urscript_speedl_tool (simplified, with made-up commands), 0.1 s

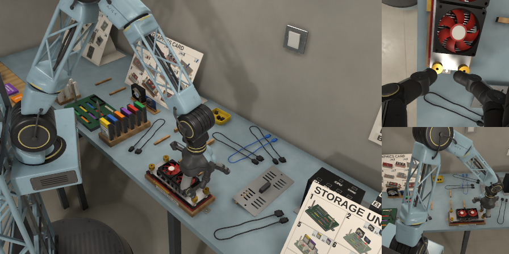R 26 884 828, 4 100 4, 67 -5 74, 26, tips 0 -26 176, 30 114 166, 0 24 178, -30 116 164. Base. Camera 983, 0 61 79, 100 0 0

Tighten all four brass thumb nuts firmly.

speedl(in_tool([0.009, -0.032, 0.067, 0.03, 0.03, -0.40]), a=5)
rq_move(210)
set_thumb([0.000, 0.000, 0.000])
set_index([0.000, 0.000, 0.000])
set_middle([0.000, 0.000, 0.000])
set_ring([0.000, 0.010, 0.002])
set_base([0.000, 0.000, 0.00])
